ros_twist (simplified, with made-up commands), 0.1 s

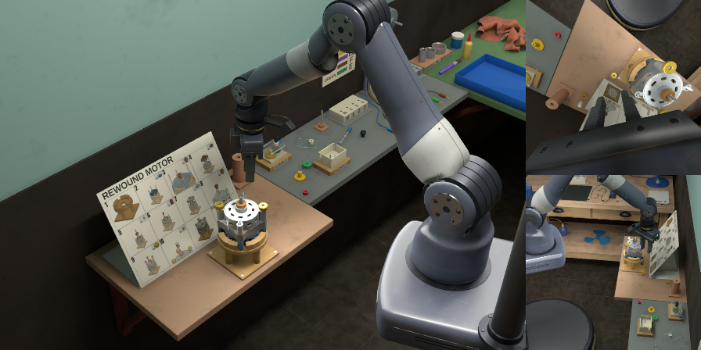R 537 -158 172, 4 4 -100, -43 90 2, 30. Base. Camera 54 1064 1189, 27 -74 -62, -94 -34 -1

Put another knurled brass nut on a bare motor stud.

twist: {linear: {x: 0.013, y: -0.012, z: -0.176}, angular: {x: 0.07, y: -0.05, z: 0.70}}
gripper: {position: 0.030}
cmd_vel: {linear: {x: 0.000, y: 0.000}, angular: {z: 0.00}}
